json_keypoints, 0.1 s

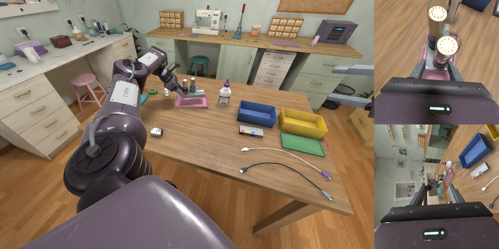R 591 112 362, 20 92 -33, 13 -36 -93, 60. L 516 679 71, 55 -33 -77, -51 -86 0, 57. Camera 104 69 544, 41 57 -71, 81 -59 0
{"right": {"points": [567.0, 1.1, 401.6, 585.8, 126.1, 399.1, 596.0, 97.6, 325.3]}, "left": {"points": [450.4, 718.6, 163.5, 496.5, 646.2, 71.1, 535.9, 712.7, 71.0]}}

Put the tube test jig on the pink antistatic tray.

{"right": {"points": [566.5, 1.4, 401.7, 585.4, 126.4, 399.3, 595.7, 98.0, 325.5]}, "left": {"points": [450.0, 718.6, 160.1, 498.8, 650.2, 68.0, 533.3, 708.3, 67.9]}}
